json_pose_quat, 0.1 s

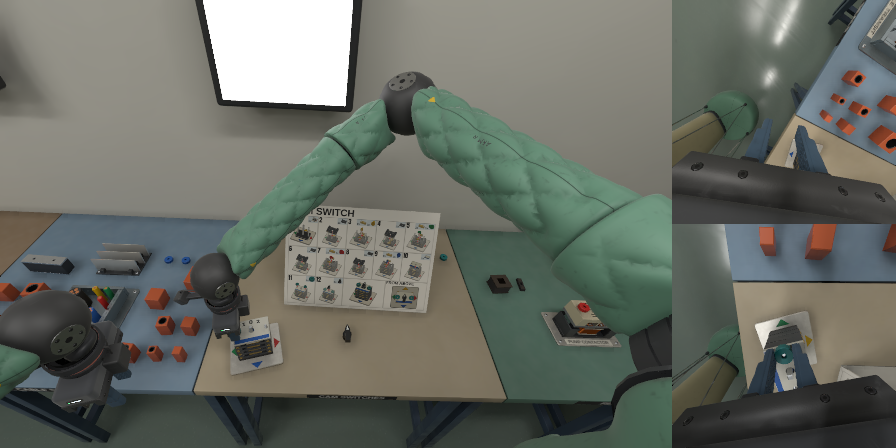R 668 10 993, 0 0 -100, 85 -52 0, 24. L 648 222 1101, 0 0 -100, 87 -50 0, 33. Base. Camera 274 112 1681, 49 -54 -69, -70 -71 5
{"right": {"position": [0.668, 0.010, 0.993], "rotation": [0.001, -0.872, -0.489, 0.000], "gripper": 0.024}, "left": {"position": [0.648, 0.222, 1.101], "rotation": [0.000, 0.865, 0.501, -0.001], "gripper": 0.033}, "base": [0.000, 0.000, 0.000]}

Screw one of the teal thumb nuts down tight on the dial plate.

{"right": {"position": [0.667, 0.010, 0.991], "rotation": [0.000, -0.925, -0.379, 0.001], "gripper": 0.020}, "left": {"rotation": [-0.001, 0.865, 0.501, 0.000]}}
